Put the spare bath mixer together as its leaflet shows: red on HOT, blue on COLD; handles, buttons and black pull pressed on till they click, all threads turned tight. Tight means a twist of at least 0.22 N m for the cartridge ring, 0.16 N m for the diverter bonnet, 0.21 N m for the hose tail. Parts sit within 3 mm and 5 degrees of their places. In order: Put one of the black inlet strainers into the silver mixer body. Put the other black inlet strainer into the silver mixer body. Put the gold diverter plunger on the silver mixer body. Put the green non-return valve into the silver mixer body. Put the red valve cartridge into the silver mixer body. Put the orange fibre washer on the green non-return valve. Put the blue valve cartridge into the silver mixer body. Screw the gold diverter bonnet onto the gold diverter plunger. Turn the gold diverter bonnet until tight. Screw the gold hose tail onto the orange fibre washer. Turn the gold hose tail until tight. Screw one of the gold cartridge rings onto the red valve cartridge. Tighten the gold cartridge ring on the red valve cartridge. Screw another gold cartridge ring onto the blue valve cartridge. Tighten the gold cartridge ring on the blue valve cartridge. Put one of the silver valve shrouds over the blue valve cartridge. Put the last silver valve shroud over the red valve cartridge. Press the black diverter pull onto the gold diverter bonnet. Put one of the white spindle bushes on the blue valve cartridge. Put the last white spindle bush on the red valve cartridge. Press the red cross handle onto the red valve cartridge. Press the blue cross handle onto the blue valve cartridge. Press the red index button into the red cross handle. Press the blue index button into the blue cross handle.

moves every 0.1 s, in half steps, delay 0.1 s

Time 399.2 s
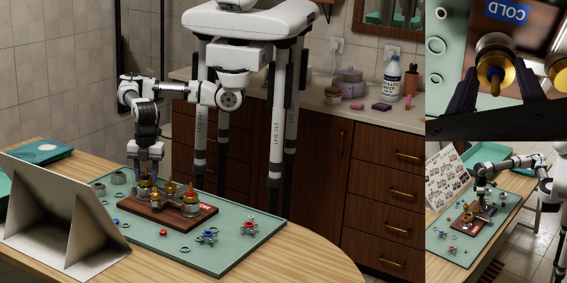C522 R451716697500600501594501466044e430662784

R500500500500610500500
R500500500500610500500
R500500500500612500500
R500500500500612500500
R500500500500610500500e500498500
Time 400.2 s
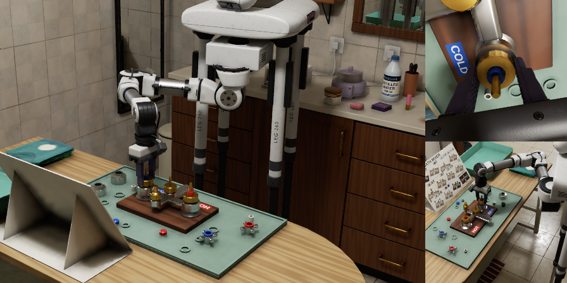C522 R451716697499600501427500432044e430659785

R500500500500610500500
R500500500500610500500
R500500500500610500500
R500500500500610500500e500496502
R500500500500612500500
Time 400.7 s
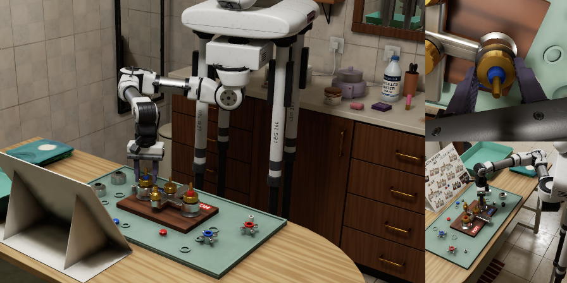C522 R451716697499600501404499528044e430656785

R500500500500612500500
R500500500500610500500
R500500500500610500500
R500500500500610500500e502490500
R500500500500612500500
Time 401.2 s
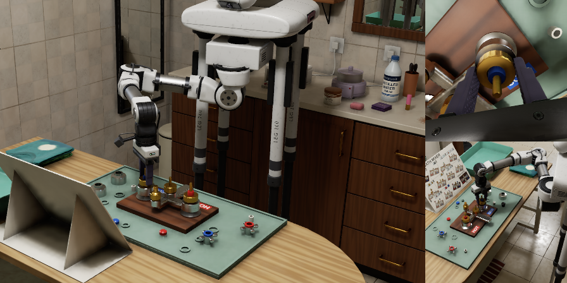C522 R451716697499600501474499597044e430653784

R500500500500612500500
R500500500500610500500e500492504
R500500500500610500500
R500500500500604500500
R500500500500566500500
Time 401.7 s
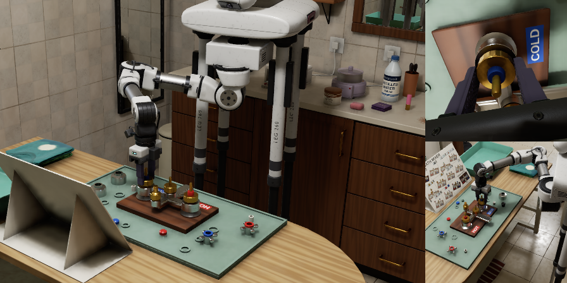C522 R451716697499600501569499572044e431650784

hold
hold
hold
R500500500500500500510
R500500500500500500508
hold
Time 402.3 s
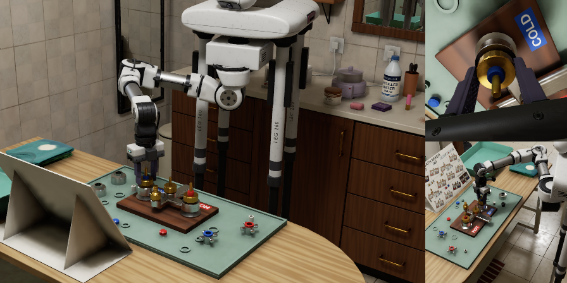C522 R451716697500600501582500558046e431649784

hold
hold
hold
R500500500500476500500
R500500500500432500500
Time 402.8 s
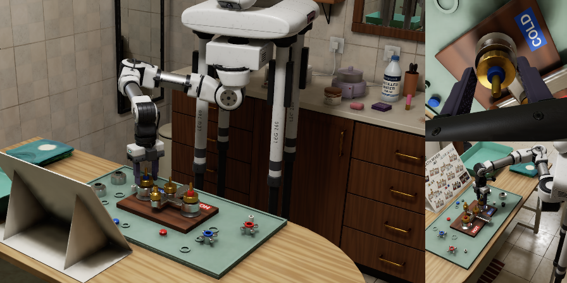C522 R451716697500600501581500559052e431649784

R500500500500400500500
R500500500500390500500
R500500500500390500500
R500500500500390500500
R500500500500390500500e498518500
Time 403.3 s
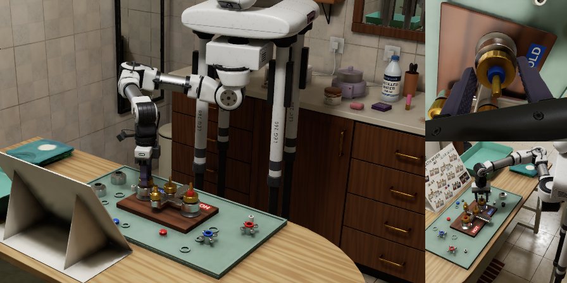C522 R451716697499600501501499600052e430652785

R500500500500390500500
R500500500500390500500
R500500500500388500500
R500500500500388500500
R500500500500390500500
